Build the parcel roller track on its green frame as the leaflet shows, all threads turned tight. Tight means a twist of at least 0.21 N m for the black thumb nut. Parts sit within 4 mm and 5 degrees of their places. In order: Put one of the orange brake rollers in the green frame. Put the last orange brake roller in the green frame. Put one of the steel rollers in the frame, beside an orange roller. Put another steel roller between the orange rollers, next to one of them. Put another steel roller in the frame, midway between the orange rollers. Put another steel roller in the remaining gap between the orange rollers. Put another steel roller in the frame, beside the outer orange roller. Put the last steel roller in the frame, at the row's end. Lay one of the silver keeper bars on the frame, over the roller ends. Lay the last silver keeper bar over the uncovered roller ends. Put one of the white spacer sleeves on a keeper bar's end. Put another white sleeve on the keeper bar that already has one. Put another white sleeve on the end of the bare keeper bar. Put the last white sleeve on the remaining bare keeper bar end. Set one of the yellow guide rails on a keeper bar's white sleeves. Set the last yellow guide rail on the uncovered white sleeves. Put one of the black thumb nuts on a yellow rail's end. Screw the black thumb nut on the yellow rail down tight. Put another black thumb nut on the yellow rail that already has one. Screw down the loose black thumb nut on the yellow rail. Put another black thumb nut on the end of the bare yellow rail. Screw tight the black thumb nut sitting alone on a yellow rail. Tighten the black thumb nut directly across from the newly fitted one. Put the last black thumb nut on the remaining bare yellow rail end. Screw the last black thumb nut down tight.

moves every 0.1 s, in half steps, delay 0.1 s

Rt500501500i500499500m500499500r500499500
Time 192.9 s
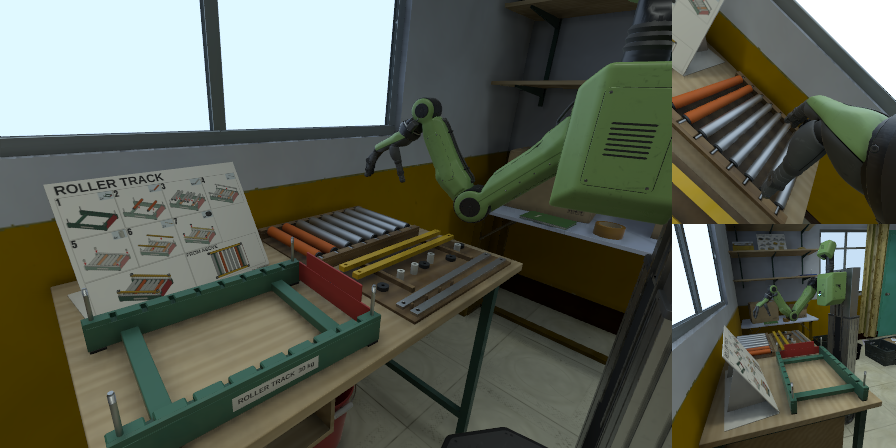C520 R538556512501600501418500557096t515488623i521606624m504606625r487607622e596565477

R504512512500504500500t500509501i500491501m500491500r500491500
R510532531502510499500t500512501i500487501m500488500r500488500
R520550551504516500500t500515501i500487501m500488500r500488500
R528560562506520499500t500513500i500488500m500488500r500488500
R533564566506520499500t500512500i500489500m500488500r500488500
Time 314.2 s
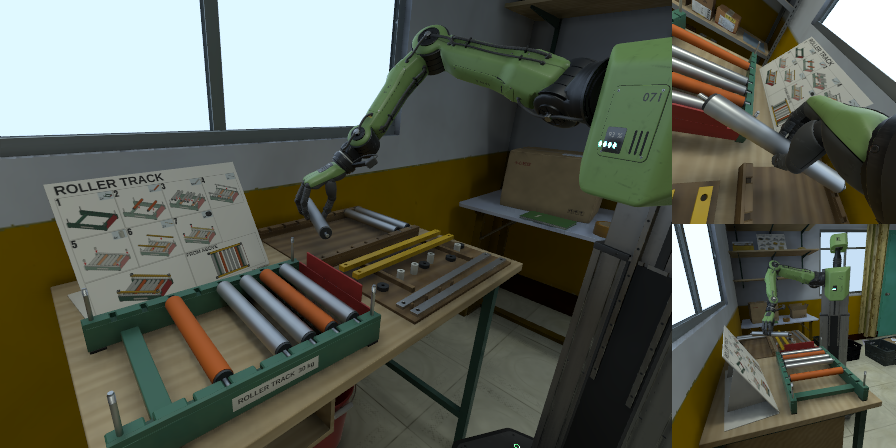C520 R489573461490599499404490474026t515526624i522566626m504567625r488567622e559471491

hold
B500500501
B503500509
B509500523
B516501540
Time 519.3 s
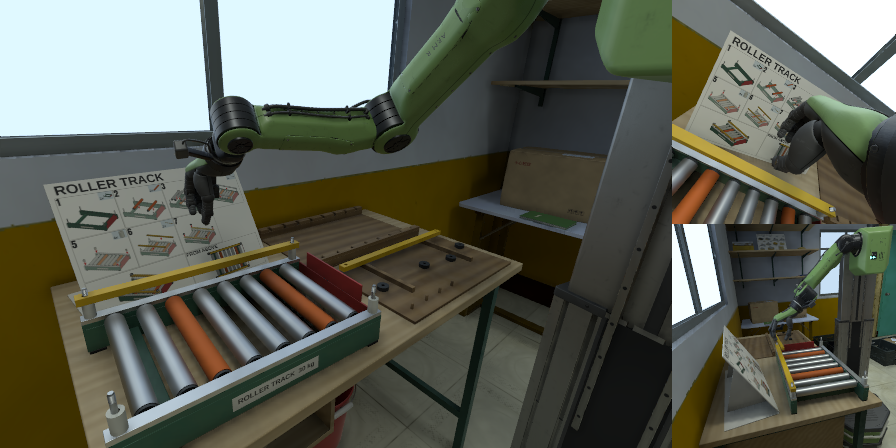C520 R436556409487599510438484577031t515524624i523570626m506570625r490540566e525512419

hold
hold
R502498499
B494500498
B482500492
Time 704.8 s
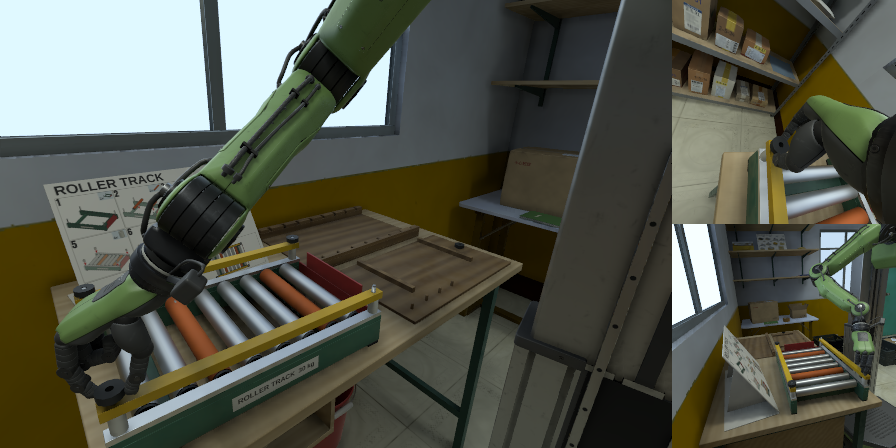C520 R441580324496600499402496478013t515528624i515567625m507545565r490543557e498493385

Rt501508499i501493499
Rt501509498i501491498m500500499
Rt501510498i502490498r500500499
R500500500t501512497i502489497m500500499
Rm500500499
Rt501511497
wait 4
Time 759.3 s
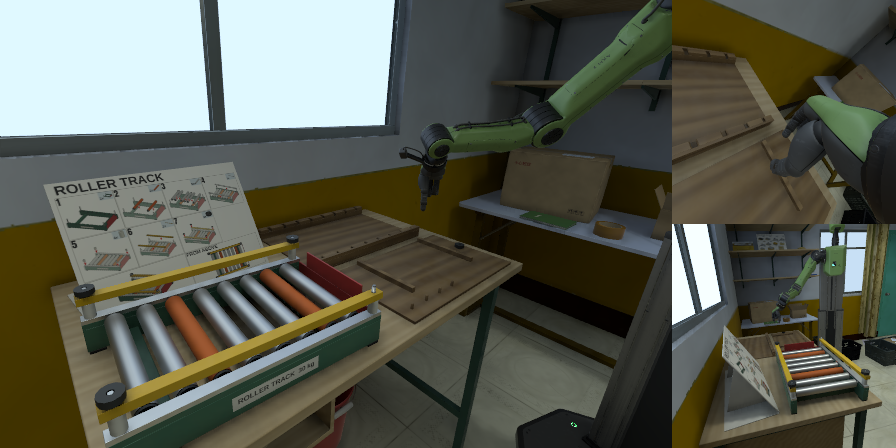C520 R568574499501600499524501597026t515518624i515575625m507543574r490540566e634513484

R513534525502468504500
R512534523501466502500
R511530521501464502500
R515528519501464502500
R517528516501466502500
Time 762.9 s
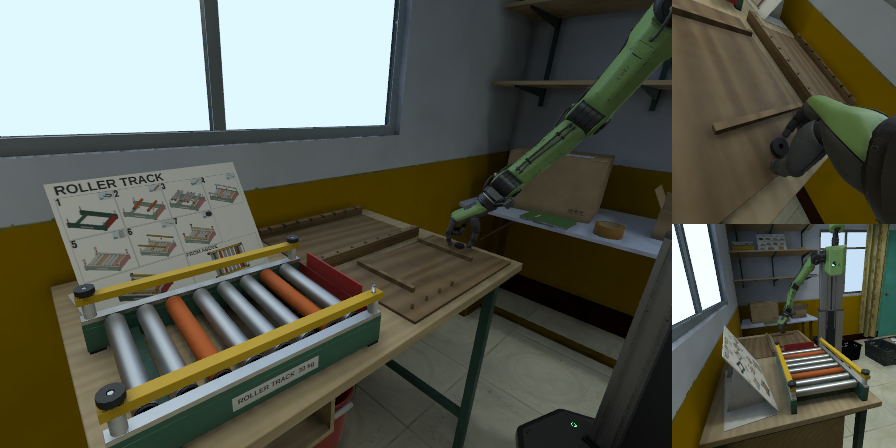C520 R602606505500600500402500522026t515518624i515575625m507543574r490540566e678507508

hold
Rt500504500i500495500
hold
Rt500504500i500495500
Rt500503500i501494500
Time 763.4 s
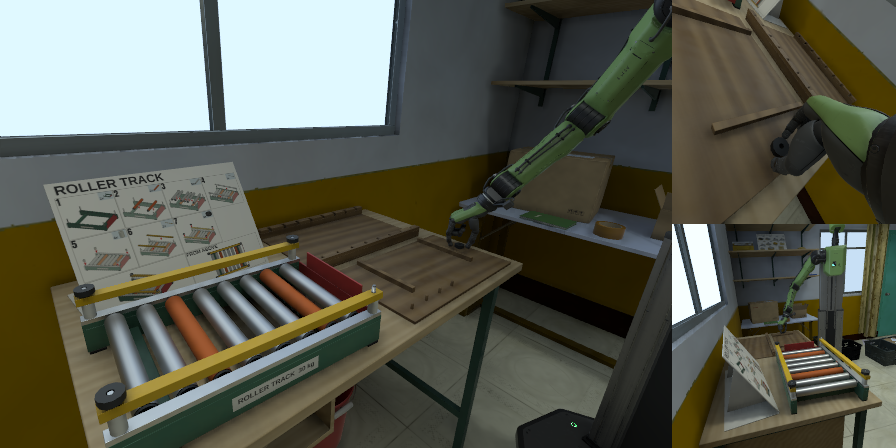C520 R602607505500600500403500523021t515522624i515572626m507543574r490540566e678508508

Rt500503500
Rt499503501i500494500
Rt500503501i500494500
Rt500504500i500494500
Rt500502499i500497499
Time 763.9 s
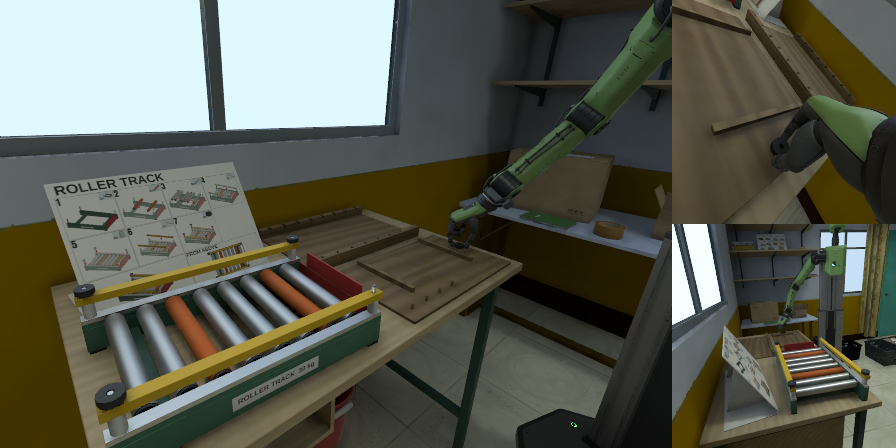C520 R601606505500600500403500523015t515525625i515567626m507543574r490540566e678508508

Rt500507498i501492498m499500499
Rt501512497i502487496m500500497r500500497
Rt501516496i502484495
Rm500500497r500500497
Rt501513497i502488497m500500497r500500497
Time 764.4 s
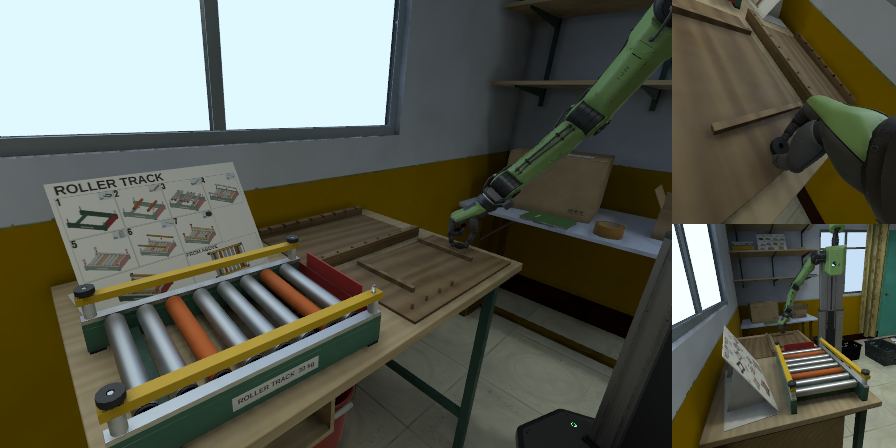C520 R602607505500600500403500523012t515527624i515565625m507544572r490540563e678508508

Rt501511497i502489497m500500497
Rt501513497i502488497m500500497r500500497
Rt501514496i502486496m500500497r500501497
R502492499i502485496m500500497
R502476499m500500497r500501498
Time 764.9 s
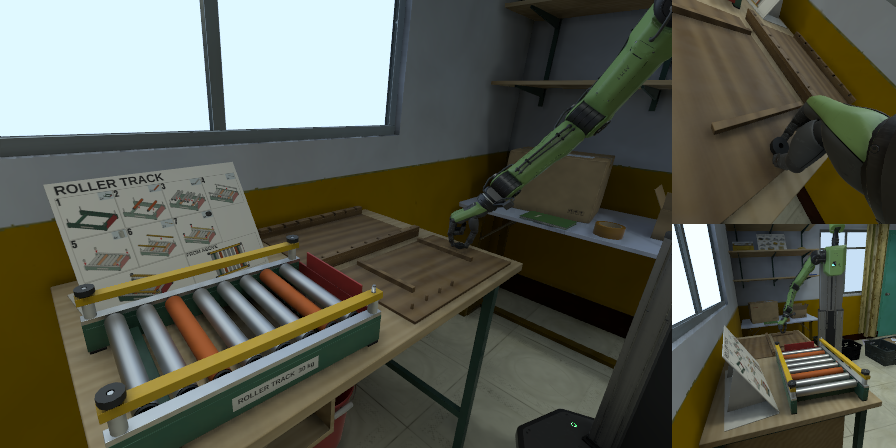C520 R602607505500600500403500523012t515527624i515565625m507544567r490541558e678508508

R493458495500502500500t501510498i502489497m500500497r500501498
R480444488502508499500t501506499i501493498m500501498
R467438481503516501500r500501500
R460438476501522502500t501508498m500501501
R461438473502526504500t501510498i502491498m500500501
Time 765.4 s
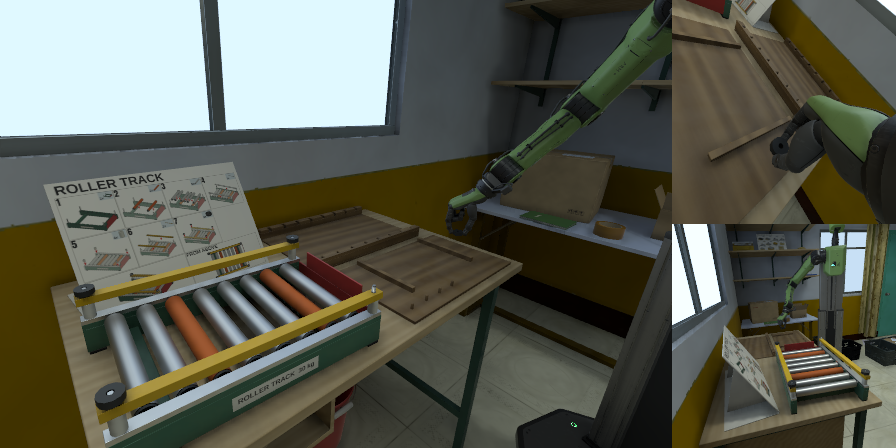C520 R597593502500600501405500531014t515526624i515565625m507545564r490542557e677501514

R465436473502526504500t501511497i502490497m500500499
R471434475503526505500t501512497i502488497r500500499
R476432476503526505500t501514496i502487496
R483438480503524505500t501515496i502485496
R489448483503518505500
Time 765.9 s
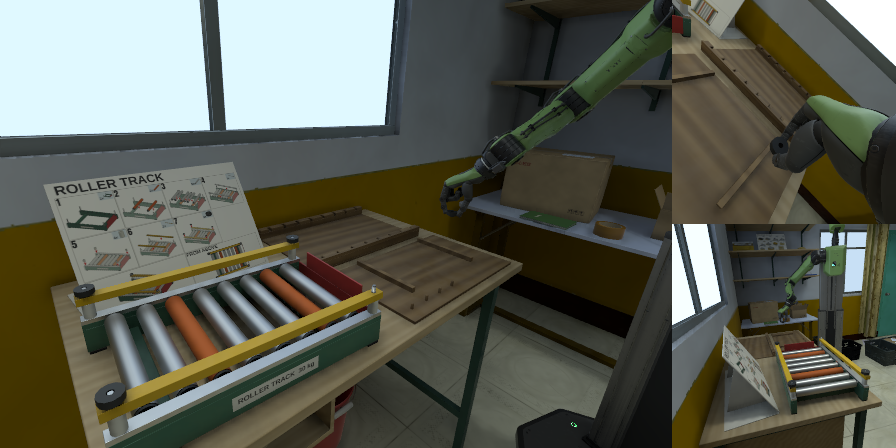C520 R588575496496600503416495554013t515528624i516565625m507545563r490543556e671498516

R494466489502512504500
R498484496501506502500t501510498i501490497
Rt501506499i501493498
Rm500500501r500500501
Rm500500502
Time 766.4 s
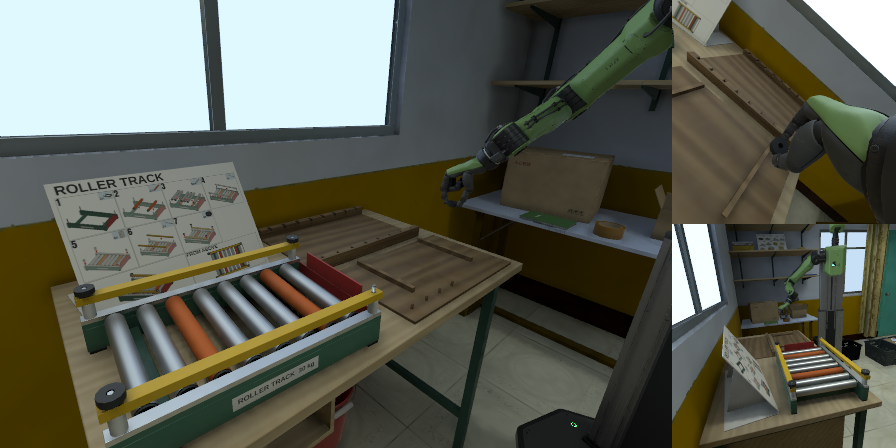C520 R587569494494600505420492560013t515527624i515565625m507545563r490543556e668497517

hold
B501500501
B506500508
R499500498 B515500521
B527501535
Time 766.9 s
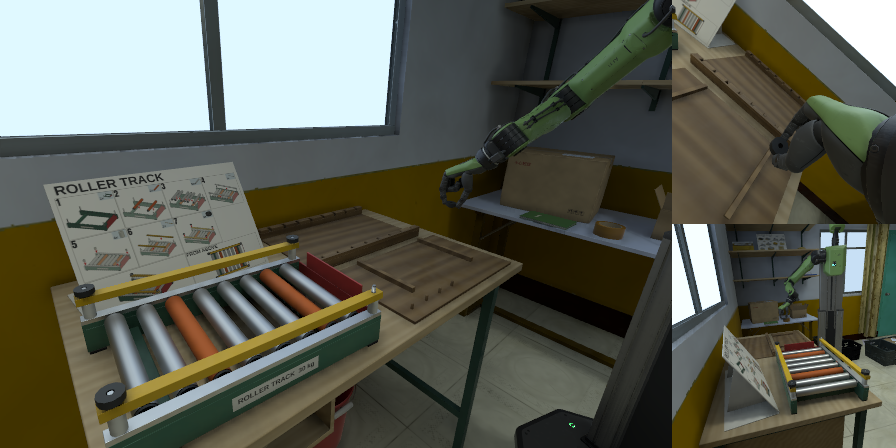C520 R585569492494600504419492558014t515526624i516565625m507545565r490543557e666497516

R490502494 B537502548
B545502558
R494502492 B551503564
B555503571
B555504572
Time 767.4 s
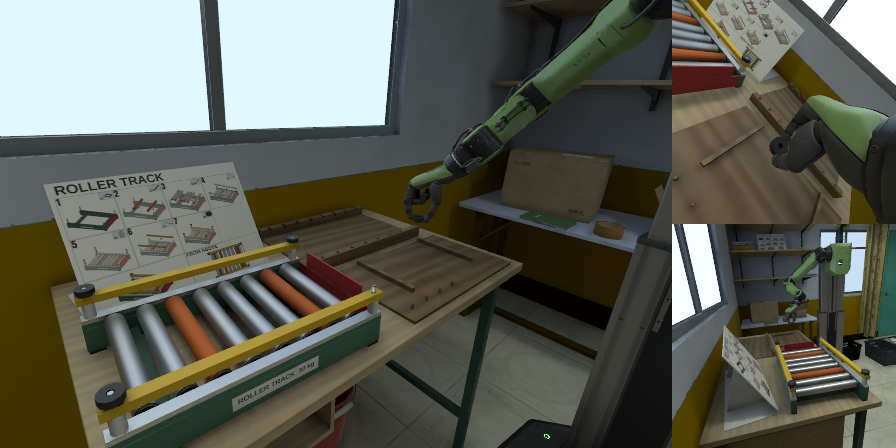C520 R551569452493600503409493540014t515526624i516565625m507545565r490543557e630498496

B553503570
B549503564
B544503557
B535502546
R505498504 B525501531
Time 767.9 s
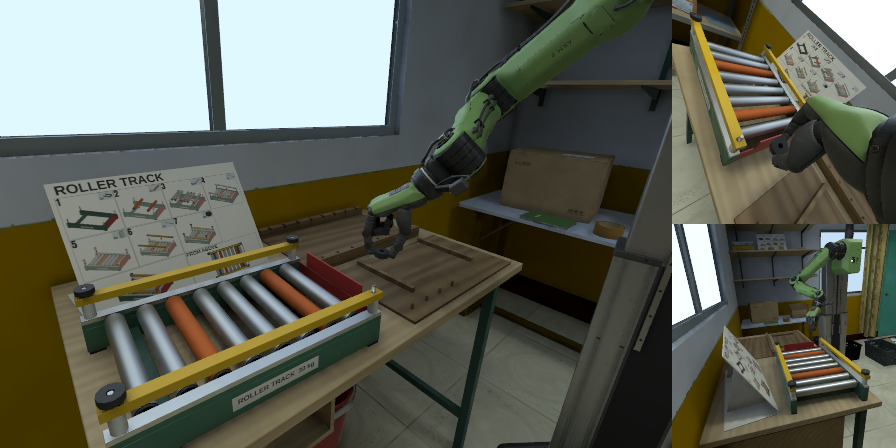C520 R523570399493600502402493517014t515526624i516565625m507545565r490543557e588498460

B514501517
R505496509
R505496509
hold
hold
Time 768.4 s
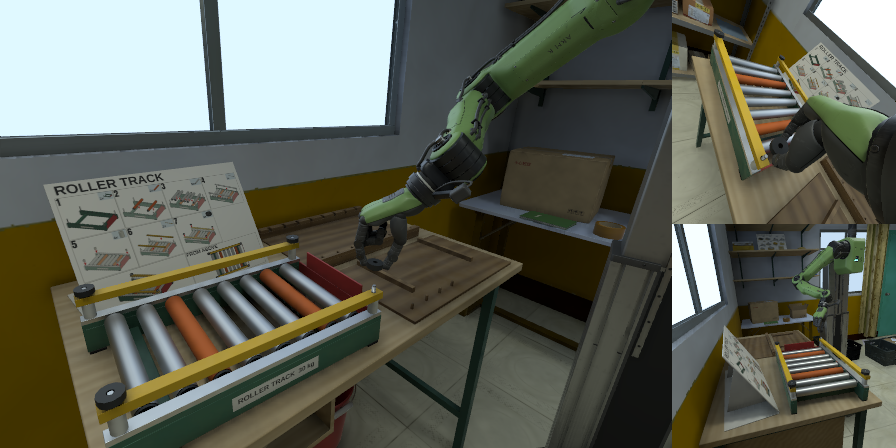C520 R521569390492600501401492513014t515526624i516565625m507545565r490543557e580498450

hold
hold
hold
hold
R502500499i500494498r500500501 B500500500
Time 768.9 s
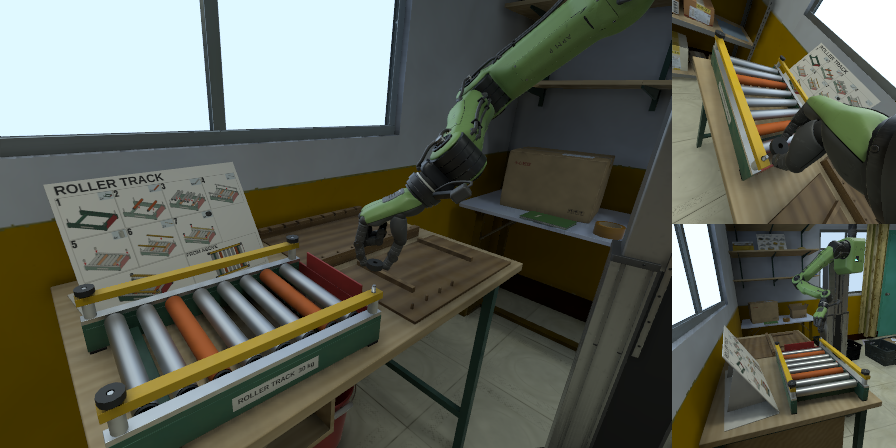C520 R520569390492600501401492512014t515526624i516565625m507545565r490543557e580497450

R503502496
hold
R502502499500500500500
hold
hold
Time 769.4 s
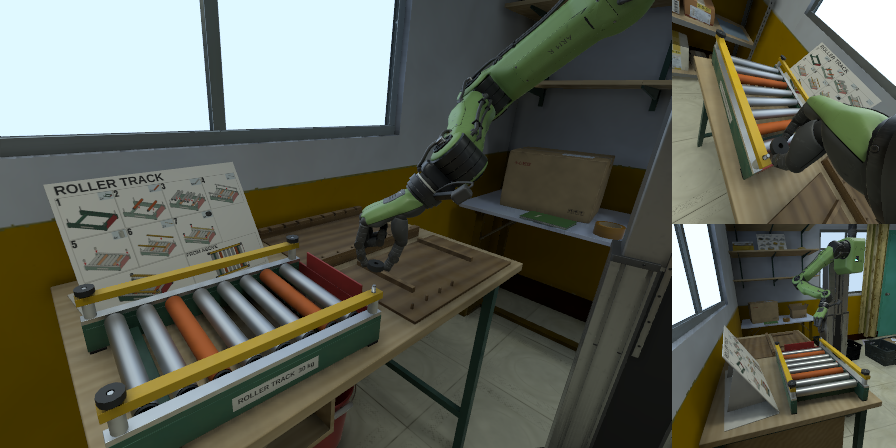C520 R521570389493600501401493512014t515527624i515565625m507545565r490543558e580498449

hold
hold
R500514500499500498500
R500528500500500496500
R501534502500500496500
R501530502500500496500
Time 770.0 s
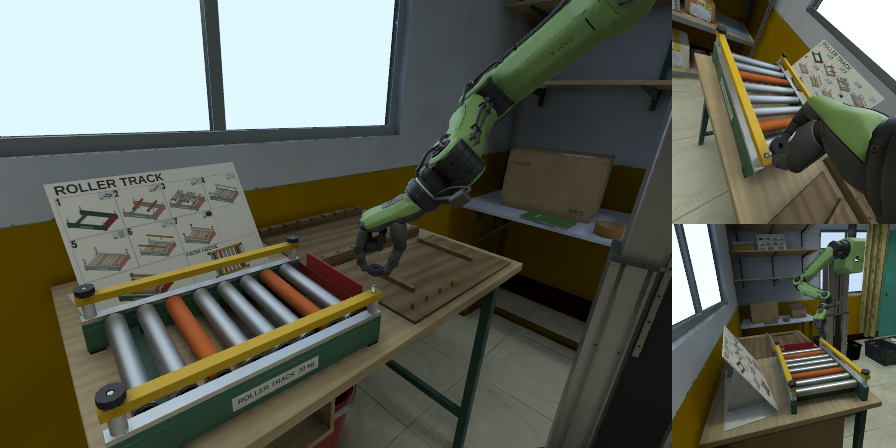C520 R521573390495600501401494512014t515527624i515565625m507545565r490543558e581500448

R500524500
R499518498499500498500
R500512500
hold
hold
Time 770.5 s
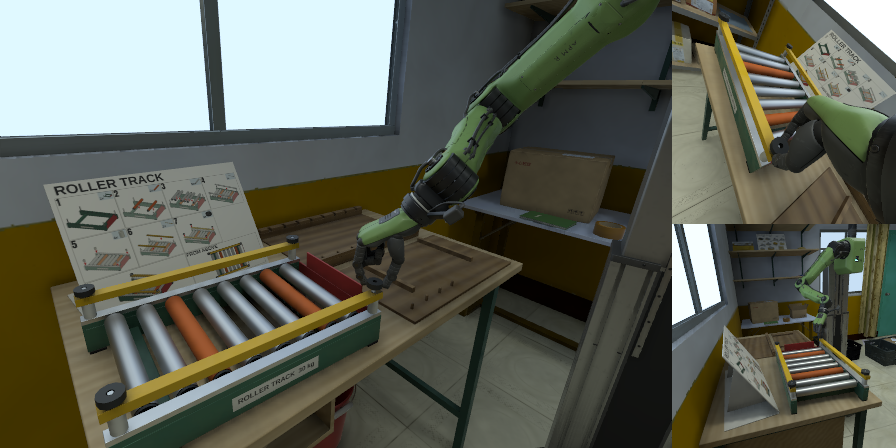C520 R521579390497600500401497512013t515527624i515565625m507545565r490543558e584504446

hold
R500504500500500500500
R500508500
R500506500
Rt501507498i501493499
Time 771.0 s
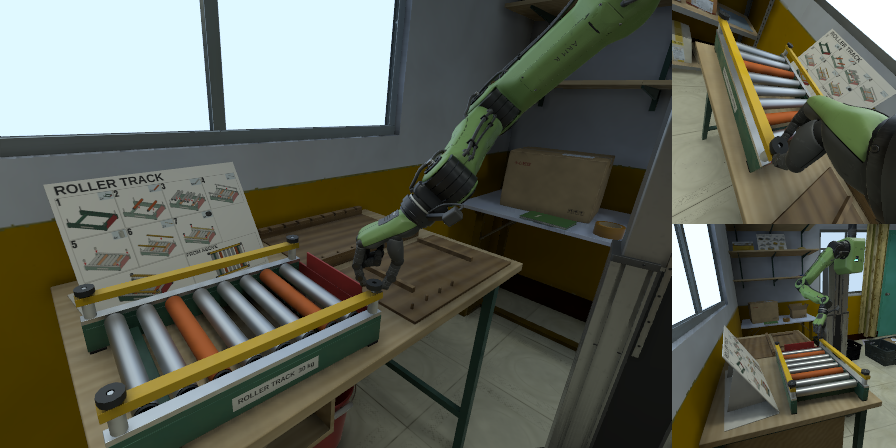C520 R521580390498600500401498512013t515527624i515565625m507545565r490543558e584505445

Rt500509498i501491498r500500499
Rt501510498i502490498m500500499
R500500500t501511497i502488497
Rm500500499r500500499
Rm500500499
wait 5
Ri502489498
Rt501505499i501495499
Rt500499500i500500499
Rt500498500i500501500
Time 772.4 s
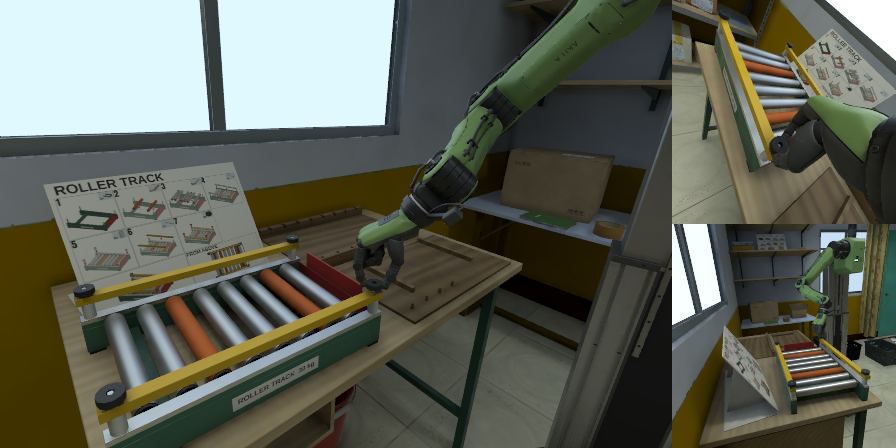C520 R521580390498600500401498512013t515527624i515566625m507545563r490543556e584505445

Rt500497500i500502500
Rt500497500i500504500
Rt500494500i500507500m500499503r500499503
Rt500496500m500499507r500499505
Rt500497500i500503500m500498507r500499505
Rm499500506r500499505
